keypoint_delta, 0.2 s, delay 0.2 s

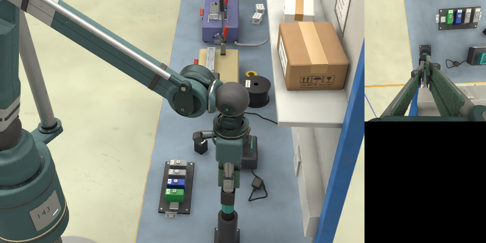R 91 1026 891, 0 100 0, 16 0 99, 3. Camera 1296, -3 66 75, 100 4 0

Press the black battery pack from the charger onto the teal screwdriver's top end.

R501494499499500496500500505
